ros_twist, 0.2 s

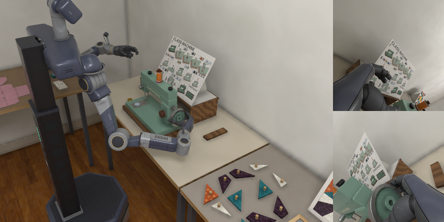R 481 -333 938, 1 100 -6, 100 -1 2, 93, tips 14 -8 124, 21 99 125, 3 100 125, -13 96 122, -27 93 108. L 492 225 1093, 1 -100 0, -100 -1 2, 62, tips 15 -8 125, 24 -85 126, 6 -85 126, -10 -40 66, -22 -39 60. Base. Camera -303 -1429 1879, 45 70 -56, 84 -54 1

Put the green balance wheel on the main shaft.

right_twist: {linear: {x: 0.045, y: 0.032, z: 0.052}, angular: {x: 0.21, y: 0.08, z: 0.00}}
right_gripper: {position: 0.077}
right_thumb: {thumb_x: 0.000, thumb_y: 0.000, thumb_z: 0.000}
right_index: {index_x: 0.000, index_y: 0.000, index_z: 0.000}
right_middle: {middle_x: 0.000, middle_y: 0.000, middle_z: 0.000}
right_ring: {ring_x: 0.000, ring_y: 0.000, ring_z: 0.000}
right_little: {little_x: 0.000, little_y: 0.000, little_z: 0.000}
left_twist: {linear: {x: 0.000, y: 0.000, z: 0.000}, angular: {x: 0.00, y: 0.00, z: 0.00}}
left_gripper: {position: 0.062}
left_thumb: {thumb_x: 0.000, thumb_y: 0.000, thumb_z: 0.000}
left_index: {index_x: 0.000, index_y: 0.000, index_z: 0.000}
left_middle: {middle_x: 0.000, middle_y: 0.000, middle_z: 0.000}
left_ring: {ring_x: 0.000, ring_y: 0.000, ring_z: 0.000}
left_little: {little_x: 0.000, little_y: 0.000, little_z: 0.000}
cmd_vel: {linear: {x: 0.000, y: 0.000}, angular: {z: 0.00}}
